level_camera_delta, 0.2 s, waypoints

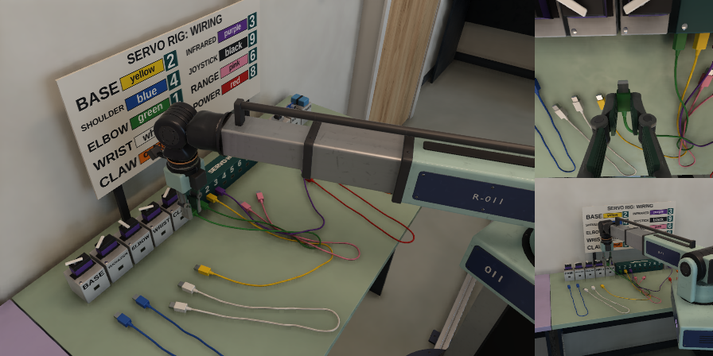R -169 685 686, 0 100 0, 57 -1 82, 15. Base. Camera 1608, 0 65 76, 100 -1 0

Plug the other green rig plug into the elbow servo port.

R454512459499501500485 B500500500
